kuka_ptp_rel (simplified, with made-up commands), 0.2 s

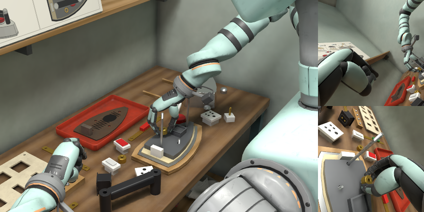R joints 117 78 -125 124 -128 24 -137, 484 -192 51, 0 0 -100, 75 66 0, 13, tips 13 25 104, 20 52 105, 5 50 105. L joints 33 79 -35 125 14 24 47, 451 131 166, 33 -78 -53, -20 49 -85, 0, tips 18 -37 67, 15 -39 104, 5 -37 62. Torso joints 173. Base. Camera -43 596 650, 50 -72 -49, -82 -58 3

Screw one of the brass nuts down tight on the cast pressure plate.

R: PTP_REL {A1 -0.81, A2 -0.16, A3 0.44, A4 -0.17, A5 -0.89, A6 0.02, A7 0.57}
R: GRIP(0.6)
R: SET_thumb({thumb_x 0.0, thumb_y -1.5, thumb_z 0.5})
